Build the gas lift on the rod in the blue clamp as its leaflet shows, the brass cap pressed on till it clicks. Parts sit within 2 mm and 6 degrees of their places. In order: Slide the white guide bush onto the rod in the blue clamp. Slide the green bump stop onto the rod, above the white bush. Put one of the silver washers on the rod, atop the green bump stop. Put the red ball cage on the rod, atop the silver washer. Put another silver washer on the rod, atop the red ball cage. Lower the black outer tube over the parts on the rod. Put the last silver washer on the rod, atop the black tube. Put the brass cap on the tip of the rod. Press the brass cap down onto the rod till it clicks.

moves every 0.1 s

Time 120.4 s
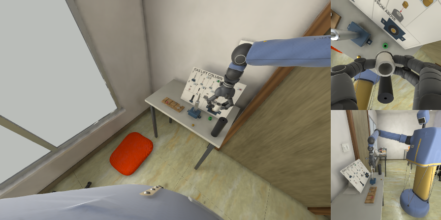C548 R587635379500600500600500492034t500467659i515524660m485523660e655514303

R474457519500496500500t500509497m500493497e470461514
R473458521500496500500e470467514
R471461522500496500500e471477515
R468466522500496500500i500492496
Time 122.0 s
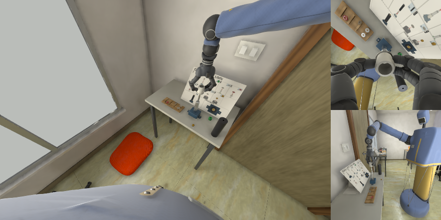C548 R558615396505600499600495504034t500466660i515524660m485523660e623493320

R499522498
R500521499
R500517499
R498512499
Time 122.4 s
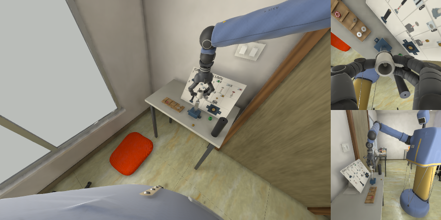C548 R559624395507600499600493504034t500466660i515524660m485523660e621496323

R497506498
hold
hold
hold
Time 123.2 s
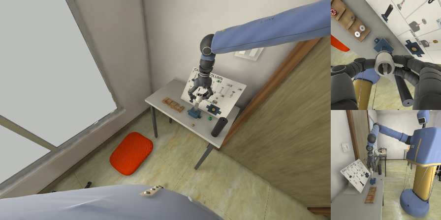C548 R559631395505600499600495504035t500466660i515524660m485523660e624502324

R498514499t500506498
R498514498501500500500
R499517498504500500500i500494497
R499517499507500500500m500495497
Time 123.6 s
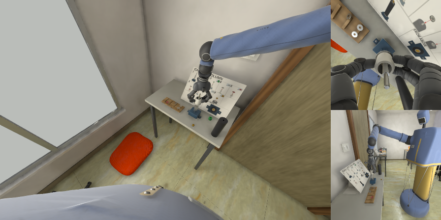C548 R559640395505600501600495504035t500466660i515524659m485523659e625507325

R499510499512500500500
R499503499517499500500e521502487
R499499499519499501500t500505498m500495498
R498498499519500501500i500496498m500496499
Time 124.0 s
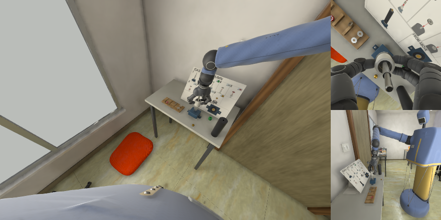C548 R559643395505598520600494503035t500466660i515524659m485523659e633508321

R498498500518500501500i500495498m500495499
R498498500518500501500t500507498m500495498
R498498499519500501500m500494498
R498499498519500501500i500494497e516512491
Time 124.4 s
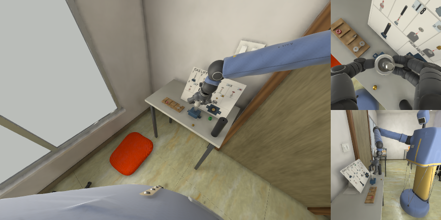C548 R559642396504587549600495501036t500466660i515524660m485524659e640511316

R498500499519500501500m500493497
R498499499518500501500
R498499499515500500500
R498501499512500500500
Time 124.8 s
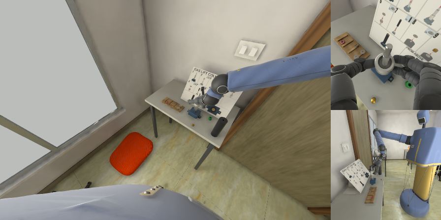C548 R559642397503572570600496500037t500466660i515525660m485525659e645517314

R497507500507500500500
R498516500503500500500
R497527500e513541498
R498534499e515548496
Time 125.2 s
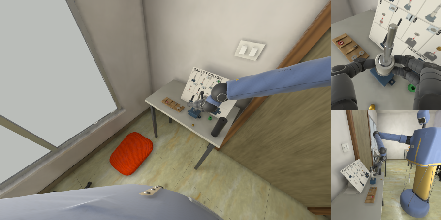C548 R559647397503567574600496500037t500466660i515526660m485525659e649528314

R498530499e509537498
R498522499e504524500
R497515499e502514499
R497510499e501509500
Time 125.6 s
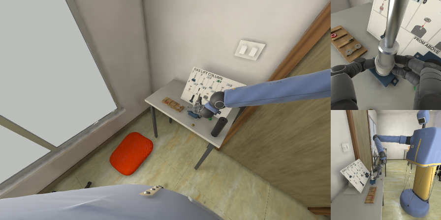C548 R559659397503567574600496499037t500466660i515526660m485525659e650539314

R498504499
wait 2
Rt500505499i500493497m500495499
Rt500502500i500498499m500498500
Rt500499501i500501500m500501500
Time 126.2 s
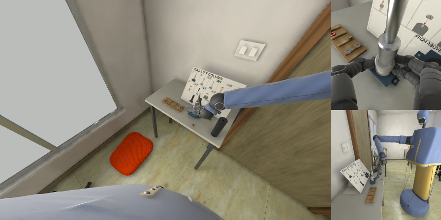C548 R559661397503567574600496500038t500465660i515526660m485525659e651540314

Rt500498503i500502500m500502500
R498499500t500498505i500503500m500504500
Rt500495508i500504500m500504500
Ri500511504m500511505
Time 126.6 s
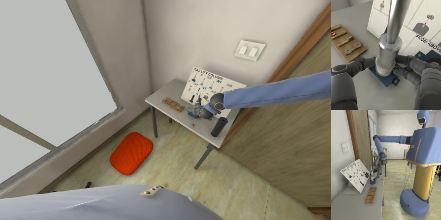C548 R559661397503567574600496500044t500462666i515530661m485529659e651540314

Rt500499500i500509504m500509505
Rt500501495i500506503
Rt500501495
R499498498t500501497m500501501
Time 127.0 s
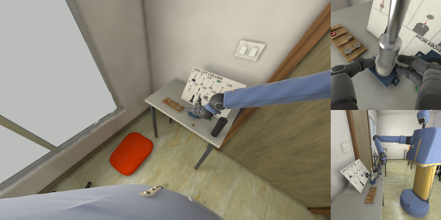C548 R559661397503567574600496500054t500461664i515538665m485537664e651540314

R498495491
R498491484t500499500
R498489479t500499500
R498487478
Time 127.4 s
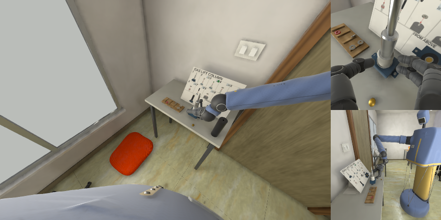C548 R558658391503567574600496500054t500461663i515538665m485538665e652538313

R498484480499502501500
R498480483497504502500e496482501
R500471485494508503500e488469506
R504461486491512505500e486457504
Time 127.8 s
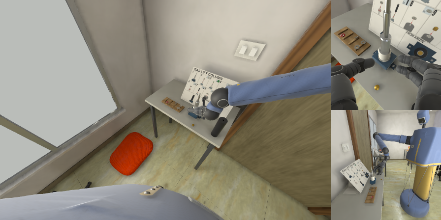C548 R559647382505571570600501492054t500461663i515538665m485538665e650530313

R513457487488516506500e492453495
R522458489486518507500e501455484
R533465493485520508500
R540475497484521509500
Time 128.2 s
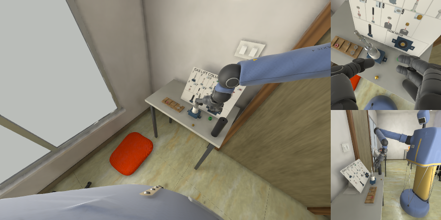C548 R569633378511583555594508468054t500461663i515538665m485538665e652511306

R544491501483521509500
R544505505484521509500
R538520508485521509500e512515492
R529531509485520509500
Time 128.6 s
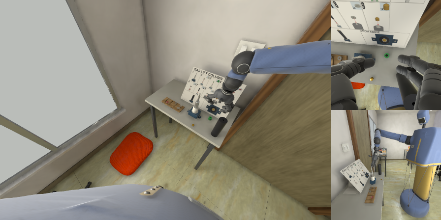C548 R589637380511596526575509435054t500461663i515538665m485538665e659513298

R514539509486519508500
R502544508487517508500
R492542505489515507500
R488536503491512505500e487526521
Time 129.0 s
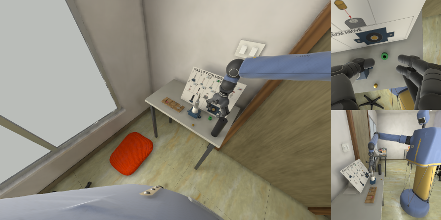C548 R589656382503600505556502417054t500461663i515538665m485538665e656527305

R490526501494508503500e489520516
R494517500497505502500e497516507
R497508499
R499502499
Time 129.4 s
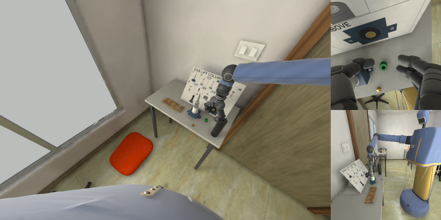C548 R587664382500600500550500414054t500461663i515538665m485538665e654533310

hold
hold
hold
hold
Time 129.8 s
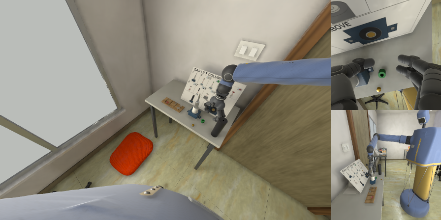C548 R587664382500600500550500414054t500461663i515538665m485538665e654533310

R495499499500506500500t500502498i500496495m500497495
R490500498500513500500t500505495i500495495m500495495
R486500497500519500500i500495497m500495496
R484499498500524500500i500496499m500496499
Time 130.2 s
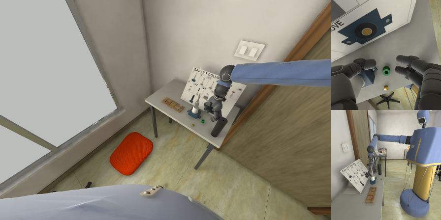C548 R583664382500600500529500404045t500465659i515533660m485533660e653535311

R485500498500527500500i500495500m500495500
R486500497500528499500t500501500
R486499495500529499500t500502501e497508504
R486499493500529500500e499507502
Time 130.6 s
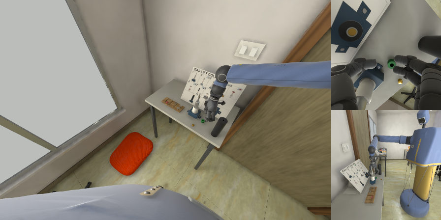C548 R577664380500600500485500401039t500467659i515529660m485529660e651539313

R487499492500528500500t500502500e500506501
R488501492500528500500t500503500e495495504
R489504493500527500500e494496505
R489506494500525500500e498506503
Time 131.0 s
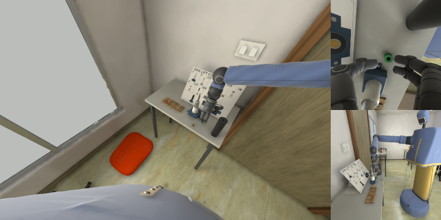C548 R572666377500600500446500416036t500470659i515529660m485529660e650538315

R493515495500517500500
R497520498500509500500
R499520499
R499516499
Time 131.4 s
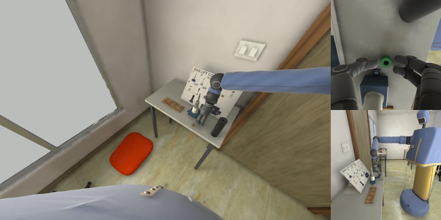C548 R571675376500600500436499423036t500470659i515529660m485529660e649545316

R499508499
hold
R499499499
hold
Rt500504500i500496500m500495500
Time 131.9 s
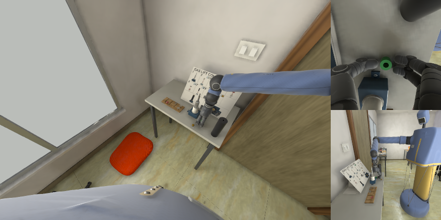C548 R571676376500600500436500423036t500470659i515529660m485529660e649546316

Rt500511500i500489500m500488500
Rt500501499i500499499m500498499
Rt500503498i500497499m500497499
Rt500505497i500495498m500496498
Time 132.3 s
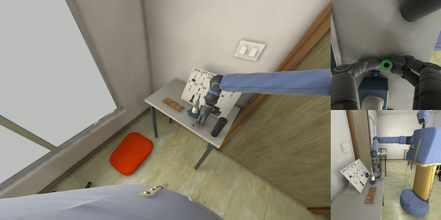C548 R571676376500600500436500423026t500475658i515524659m485523660e649546316

Rt500507497m500494498
Rt500502501i500496501m500496501
Rt500498502i500501501m500501501
Rt500501500i500499500m500499500
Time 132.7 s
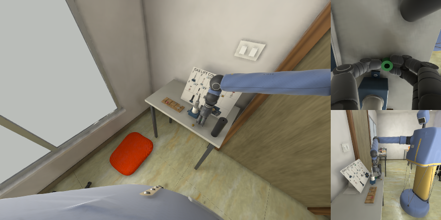C548 R571676376500600500436500423018t500478658i515519660m485519660e649546316

Rt500504498i500497498m500497498
R499497500m500496498
R499489500t500506498i500495498m500494498
R499480499
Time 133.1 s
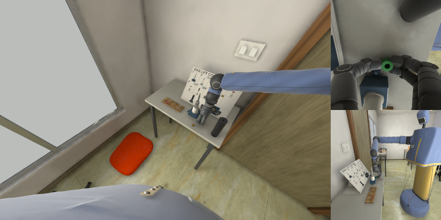C548 R571675376500600500436500423015t500481657i515518659m485518659e649545316

R499471500500496499500e501481498
R500463502500492499500e501475497
R501456505500489500500i500495498e500472496
R501452507499486500500
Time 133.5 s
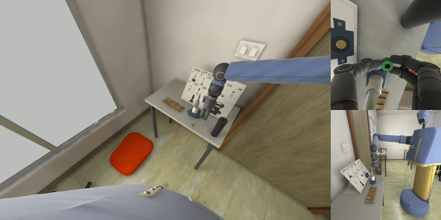C548 R572656378500600501447500415014t500481657i515518659m485518660e650534314

R500450509499484500500
R498451510500483500500
R495451510500482500500e491467499
R491451510499482500500
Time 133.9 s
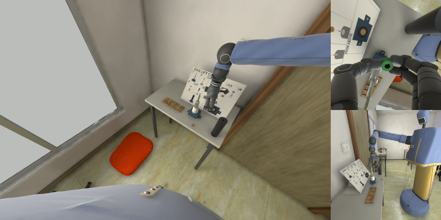C548 R571635382500600500472500404014t500481657i515518659m485518660e648520312

R487452511499482500500
R484455512500483499500e483471504
R480461513500485499500e474463507
R476469514500487500500e467456507
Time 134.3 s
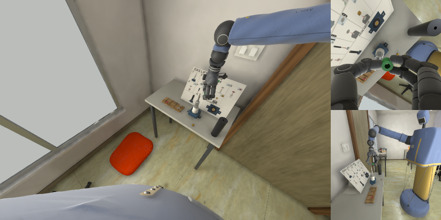C548 R563617388500600500496500400014t500481657i515518659m485518660e639504314

R475484515500489500500t500504499e466466510
R476499514500491500500e472487514
R481506512500494500500
R487506509500496500500
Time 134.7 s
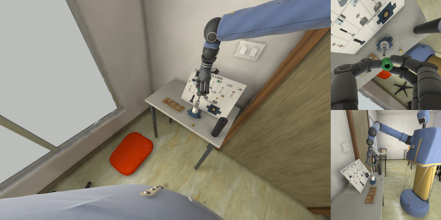C548 R555616394500600499509499400014t500481658i515518659m485518660e627495319

R493502504
hold
hold
R499499499501500500500
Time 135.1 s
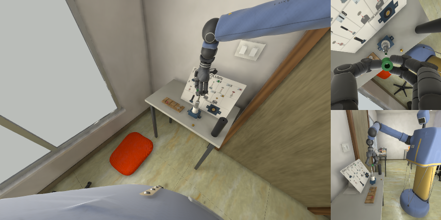C548 R554617395500600500510500400014t500481658i515518659m485518660e625496320

Rt500503499i500496499
hold
R499499500499500500500
R506500501497500500500m500496498
